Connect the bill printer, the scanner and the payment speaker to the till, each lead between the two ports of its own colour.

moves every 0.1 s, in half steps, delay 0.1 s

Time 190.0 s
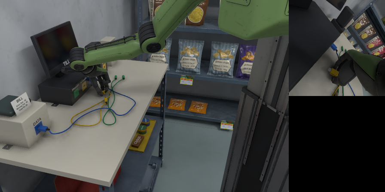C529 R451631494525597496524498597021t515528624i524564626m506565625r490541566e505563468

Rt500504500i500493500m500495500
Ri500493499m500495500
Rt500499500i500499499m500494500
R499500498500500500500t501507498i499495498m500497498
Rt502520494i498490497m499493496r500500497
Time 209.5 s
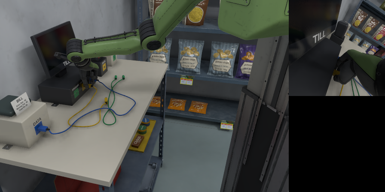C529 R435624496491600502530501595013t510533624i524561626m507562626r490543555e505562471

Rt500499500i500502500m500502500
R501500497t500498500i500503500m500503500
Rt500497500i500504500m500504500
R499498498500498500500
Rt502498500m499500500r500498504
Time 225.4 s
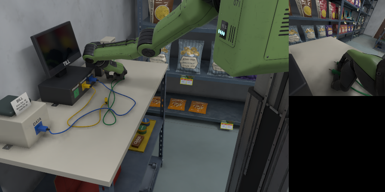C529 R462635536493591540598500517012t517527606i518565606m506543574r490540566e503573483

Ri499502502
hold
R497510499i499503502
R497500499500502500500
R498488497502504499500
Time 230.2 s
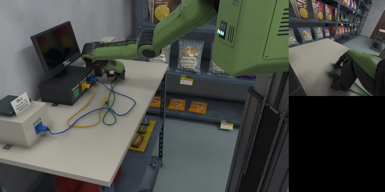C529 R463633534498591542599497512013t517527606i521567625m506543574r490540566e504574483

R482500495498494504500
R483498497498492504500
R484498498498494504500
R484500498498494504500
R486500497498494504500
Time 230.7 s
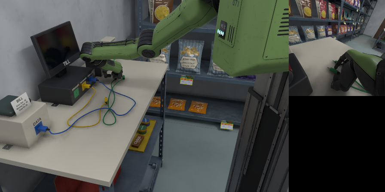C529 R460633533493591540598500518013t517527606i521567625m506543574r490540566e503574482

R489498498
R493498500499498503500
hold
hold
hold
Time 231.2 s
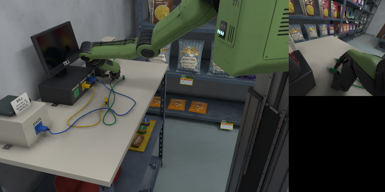C529 R457633533490592539598502521013t517527606i521568625m506543574r490540566e503573482

R504494499502502499500t500502500i494514492
R506488501501502497500i494511482
R506490506i496506484
R504496509498498497500i500496492
R504500509496496498500i501491498
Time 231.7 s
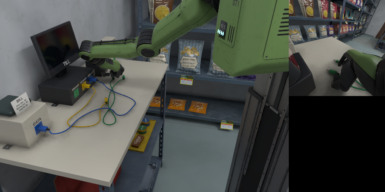C529 R458631534491592539598501520016t517529606i516577609m506543574r490540566e503573483

R501500509496496498500t500499500i500496500
R502500506t500503499i500499499m500500499r500500499
Rt500499500i500497500m500501500r500500501
Rt501500500i500495500
Rt500499500r500500501
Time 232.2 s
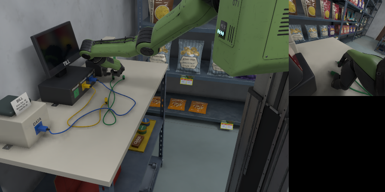C529 R458631536492593537598500522012t517530606i517570607m506544574r490540566e502572483

Rt500501499i500498499r500500499
Rt500505498i501495498m500500497r500500497
Rt500499500i500498500m500499500r500500499
R498508501497496499500t500503499i501495499m500499499r500500499
R497518502496494501500t500498501i500501501m500500502r500500502
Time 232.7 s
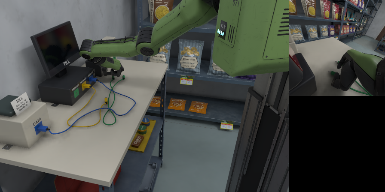C529 R458631536492593537598500522007t518531605i518564607m506543573r490540565e502572483

R498522501497494502500t500498501
R500520500r500500501
R500516500498498501500
R499510498498498501500
R499506498
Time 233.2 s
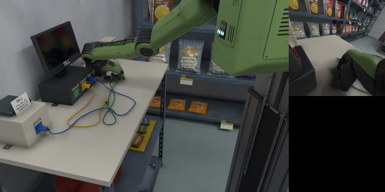C529 R458636536490594534597501526010t518529606i518564608m506544574r490540566e502572482

hold
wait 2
Rt500505500i500495500
hold
Ri500495500
Rt500502500i501495500
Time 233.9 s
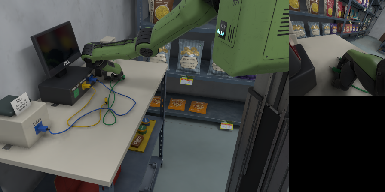C529 R458637536490594534596501526004t518533606i518561608m506544574r490540566e502573482

Ri501495500
Rt500498500i500499500
Rt500501498i500498498m500500499r500500499
Rt501504497i501496497m500500497r500500497
Rt501505497
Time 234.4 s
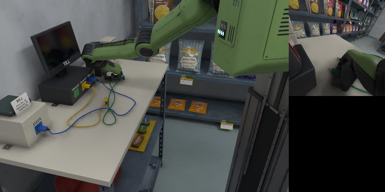C529 R458637536490594534596501526003t517533606i518557608m506544574r490540566e502572482

Rt501505498i501494498m500500497r500500497
Rt500505499m500500497r500500497
Rm500500497
Rt500506498i501494497m500500497r500500497
R500496500t502514493i503487492m500500497r500501497
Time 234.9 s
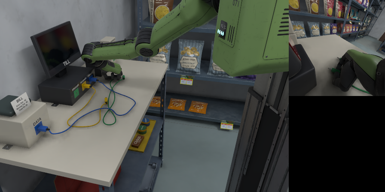C529 R458637536490594534596501526000t518535606i519556608m506544569r490540561e502572482

R500488500502500499500t503523486i504479485m500500497r500501498
R500474500502502499500t505529479i507474478m500500497r500501499
R500460500502504496500r500501498
R510454508508506497500t505529478i507473476m500501498
R527458523519512499500t504528478r500501498
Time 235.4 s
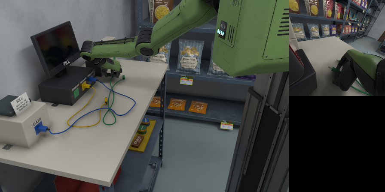C529 R458632536491593535597500525000t518537606i518556608m507544565r490542558e502572483

R544460545527510501500m500501499r500501499
R554460563534502501500
R556464571535490498500
R551476574529474493500
R541488569520462487500
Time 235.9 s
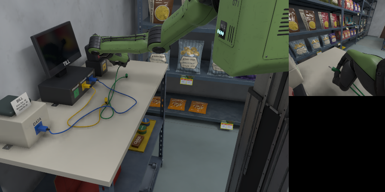C529 R469621549492582557597494522000t518537606i518557608m507545563r490543556e515572493

R534496562515458483500
R528500553511458481500
R526502550509458477500
R524504544506458477500
R522504541505458475500
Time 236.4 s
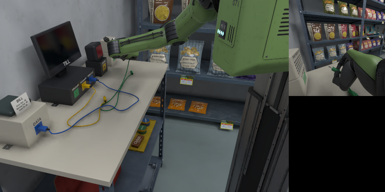C529 R477619566482575563581475554000t518537606i518557608m507545563r490543556e533568504

R521504539504460473500
R520506537503462472500
R518508531501462473500
R518508527499464474500
R515506523500472478500
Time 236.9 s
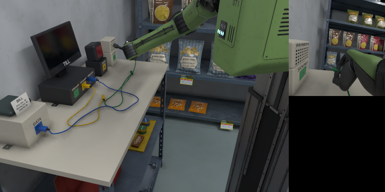C529 R482621576478578558547456577000t518537606i518557608m507545563r490543556e543559511

R512506518501478483500
R509504511499486488500
hold
hold
R499500498500500500500
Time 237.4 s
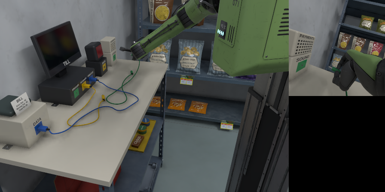C529 R485623580479581554526451583000t518537606i518557608m507545563r490543556e546553514

hold
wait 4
R480506506494494494500
R458512513489488491500
R449514514488486489500
R448514513488486489500
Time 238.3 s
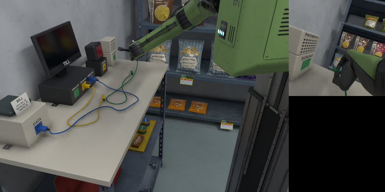C529 R481624581480584550521454586000t518537606i518557608m507545563r490543556e544556513

R447514514486490497500
R445512515485496503500
R454508511488500503500
R468504507492500503500
R486500504
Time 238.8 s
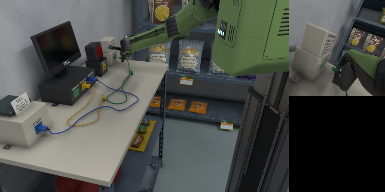C529 R467628584480590538514464592000t518537606i518557608m507545563r490543556e531564506

R497498502
R500498500500500500500
Rt503527479i507472475
hold
hold
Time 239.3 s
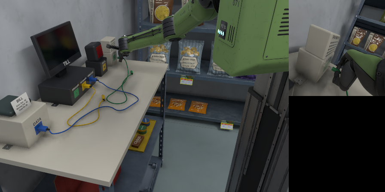C529 R465628585479591536514466593000t518537606i518557608m507545563r490543556e528565505

hold
hold
hold
hold
hold
hold
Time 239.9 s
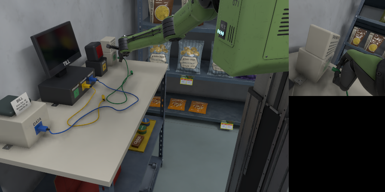C529 R465628585479591536514466593000t518537606i519557608m507545563r490543556e529565505

R497498499499502498500
R493498500497504495500
R491500501
R491500501497500499500
R493500500498500501500
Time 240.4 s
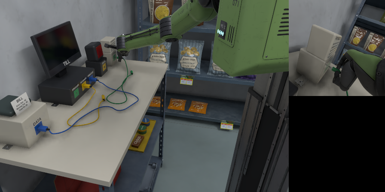C529 R464628585482592535515467593000t518537606i519557608m507545563r490543556e525565504

R494500502497500502500
R491500501
R487498502496500501500
hold
hold
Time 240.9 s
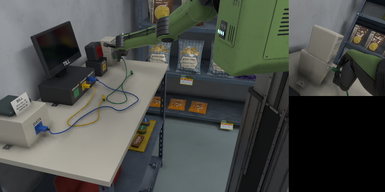C529 R462628586481593532516470594000t517538606i518557608m507545563r490543556e522565502

hold
hold
R493498497
hold
hold
